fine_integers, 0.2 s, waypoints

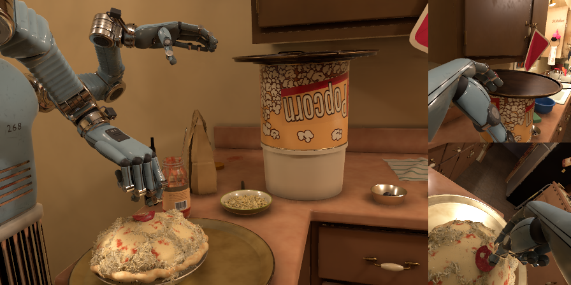R 421 28 1057, -11 2 -99, 98 -17 -11, 0, tips 17 71 127, 17 106 127, 7 69 82, -10 63 71, -20 61 62. L 415 368 1339, 68 -28 -67, -60 -74 -30, 108, tips 16 -23 126, 25 -155 127, 7 -155 127, -11 -156 122, -28 -156 103. Camera 797 -600 1332, -32 92 -23, 95 32 -5
42105,2841,105749,-23351,-19671,1002,17,1736,7095,12701,1661,10626,12730,656,6897,8176,-950,6328,7135,-2043,6068,6234,41527,36770,133935,-26330,11235,-12619,10800,1608,-2281,12633,2492,-15525,12730,654,-15508,12731,-1135,-15587,12243,-2798,-15575,10310

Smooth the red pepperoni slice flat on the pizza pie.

42227,2477,104727,-23350,-19671,1003,0,1628,7175,12677,1641,10490,12724,671,6861,8140,-967,6327,7159,-1967,6082,6224,41512,36768,133946,-26319,11234,-12619,10800,1608,-2281,12633,2492,-15526,12730,654,-15508,12731,-1135,-15587,12243,-2798,-15574,10310
